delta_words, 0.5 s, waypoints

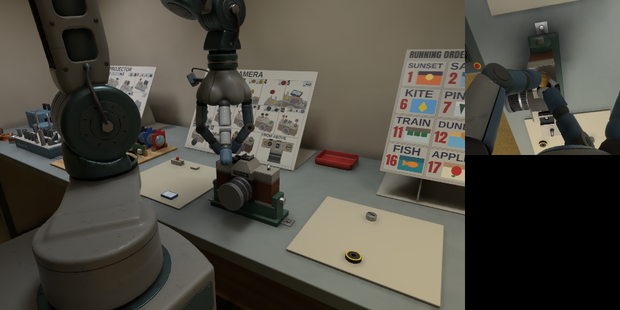R -20 206 610, 0 100 -1, 100 0 3, 11, tips 0 -15 158, 124 0 138, 0 15 157, -124 0 138. Base. Camera 350, -1 35 94, 100 3 0

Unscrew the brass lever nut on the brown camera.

R down 3 cw 66 close 2t500503500i499500501m500497500r499500500 B500500500
